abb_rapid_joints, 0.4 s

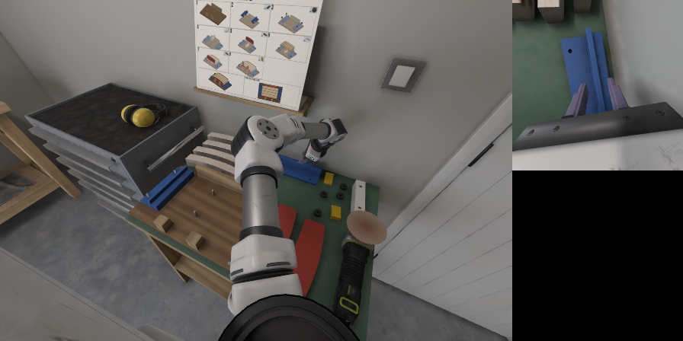R joints -31 102 118 70 98 69 46, 928 86 88, 28 38 -88, 96 -4 28, 36. Torso joints 668. Base. Head 22 45. Camera 245 30 662, 66 27 -71, 37 -93 0
MoveAbsJ [-30.9,101.7,118.0,70.5,98.4,69.4,45.7], vmax, fine, tool0;
g_MoveTo 36.2;
Set_torso [667.7];
Set_base [0.0,0.0,0.0];
Set_head [22.0,44.9];

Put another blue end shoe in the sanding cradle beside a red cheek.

MoveAbsJ [-30.4,100.8,118.7,69.5,99.0,68.7,47.4], vmax, fine, tool0;
Set_base [-0.1,0.1,0.0];
Set_head [21.9,44.9];
